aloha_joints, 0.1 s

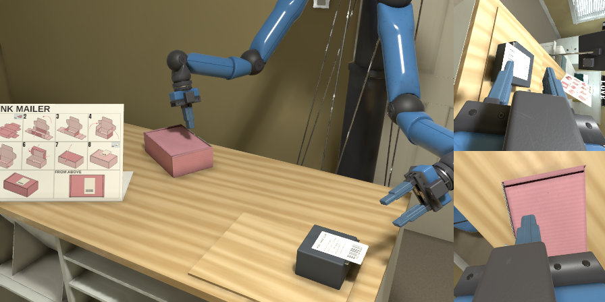R joints -3 33 72 21 -104 -84, 620 -110 143, -1 34 -94, 100 3 0, 0. L joints 66 27 71 62 -79 -15, 490 658 184, 89 -13 -43, 30 -53 79, 48. Torso joints 722. Base. Camera 1236 1186 737, -46 -77 -44, -86 51 0
[1.145, 0.466, 1.234, 1.078, -1.381, -0.266, 0.51, -0.047, 0.578, 1.260, 0.365, -1.818, -1.465, 0.00, 0.722, 0.000, 0.000, 0.000]

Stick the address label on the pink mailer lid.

[1.148, 0.468, 1.228, 1.080, -1.381, -0.269, 0.51, -0.049, 0.576, 1.267, 0.364, -1.821, -1.462, 0.00, 0.722, 0.000, -0.001, 0.000]
